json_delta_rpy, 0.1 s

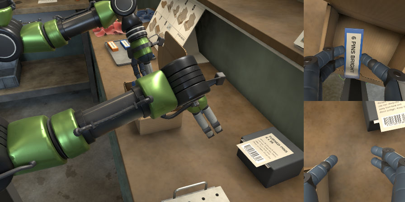R 524 -98 123, 50 6 -86, 0 -100 -7, 60, tips 0 -39 145, 12 37 146, -12 38 146. L 431 154 112, 13 7 -99, 21 -98 -4, 24, tips 0 18 145, 12 -24 146, -12 -23 146. Base. Camera 247 -534 554, 23 77 -60, 96 -29 0

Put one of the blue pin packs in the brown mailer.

{"right": {"grip": 0.48}, "left": {"position": {"x": 0.3, "y": -13.2, "z": -4.7}, "rotation": {"roll": 0.0, "pitch": 0.0, "yaw": -3.5}, "grip": 0.08}}
